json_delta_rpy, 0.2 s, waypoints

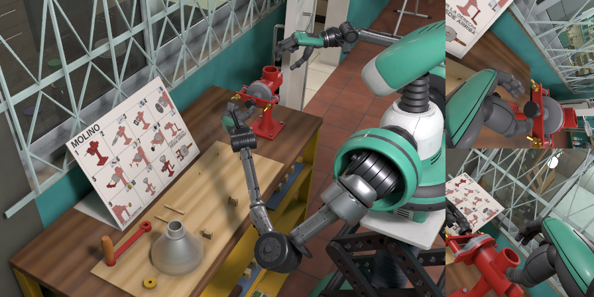R 517 -178 284, 46 39 -80, 61 52 60, 50, tips 15 15 124, 24 79 125, 6 80 125, -10 40 66, -21 39 59. L 540 28 190, 12 -99 -2, -90 -12 42, 47, tips 15 -16 124, 23 -78 126, 6 -77 126, -10 -40 66, -21 -39 59. Base. Camera -166 1081 1024, 47 -63 -62, -80 -60 0

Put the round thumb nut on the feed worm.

{"right": {"position": {"x": 0.0, "y": 0.3, "z": 0.0}, "thumb": {"thumb_x": 0.1, "thumb_y": -0.3, "thumb_z": 0.0}, "index": {"index_x": 0.0, "index_y": 0.2, "index_z": 0.0}, "middle": {"middle_x": 0.0, "middle_y": 0.2, "middle_z": 0.0}, "ring": {"ring_x": 0.0, "ring_y": 0.1, "ring_z": 0.2}, "little": {"little_x": 0.2, "little_y": 0.0, "little_z": -0.2}}, "left": {"position": {"x": -2.6, "y": 44.6, "z": 5.3}, "rotation": {"roll": 5.4, "pitch": -5.3, "yaw": -2.3}, "grip": 0.49, "thumb": {"thumb_x": -0.1, "thumb_y": 0.2, "thumb_z": 0.0}, "index": {"index_x": -0.1, "index_y": 0.1, "index_z": 0.0}, "middle": {"middle_x": 0.0, "middle_y": -0.8, "middle_z": -0.1}, "ring": {"ring_x": -0.5, "ring_y": 0.2, "ring_z": -0.1}, "little": {"little_x": 0.2, "little_y": -0.6, "little_z": -0.7}}}
